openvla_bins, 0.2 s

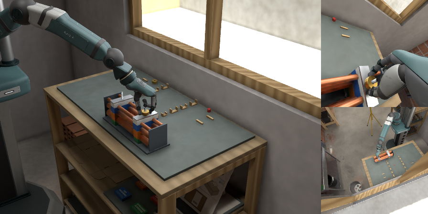R -55 15 1468, 0 88 47, 98 10 -18, 10, tips 3 28 124, 23 61 125, 7 45 71. Base. Camera 853, -1 -88 -47

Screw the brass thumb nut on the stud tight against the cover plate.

128 128 128 128 128 128 0 129 129 128 127 128 129 128 128 128 128 128 128
